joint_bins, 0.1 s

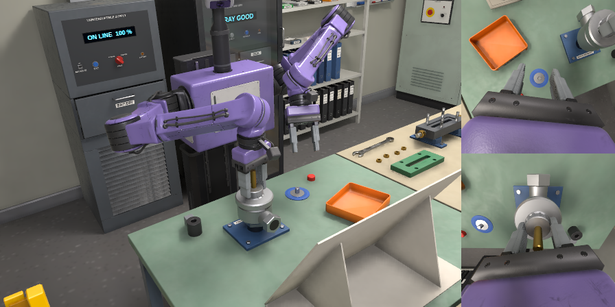R joints 100 47 93 97 55 125 -4, 514 -203 134, 0 0 -100, 20 -98 0, 48. L joints 145 28 55 122 89 53 42, 464 18 161, 46 -26 -85, -50 -87 0, 52. Torso joints 675. Camera 1247 -691 666, -78 45 -44, 53 85 -7

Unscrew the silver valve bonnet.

131 128 124 127 130 127 83 101 128 128 128 128 128 128 129 140 129
